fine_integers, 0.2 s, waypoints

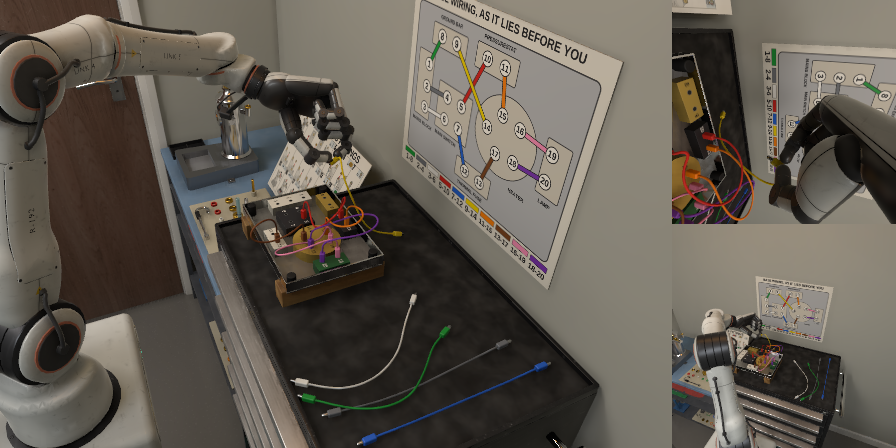R 615 159 217, 16 -80 -59, 98 18 1, 0, tips 24 52 154, 26 78 157, 9 64 90, -15 60 80, -31 59 73. Base. Camera 238 -651 740, 34 72 -60, 91 -42 0
61533,15889,21688,14779,17655,-7404,0,2432,5201,15430,2601,7769,15722,927,6375,8987,-1469,6046,8012,-3145,5915,7265,0,0,0

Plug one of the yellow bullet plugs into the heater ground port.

57975,14518,19043,16111,16723,-8389,0,2460,5698,15216,2663,7363,15518,921,6439,8883,-1501,6076,7983,-3089,5921,7233,-1,0,-1
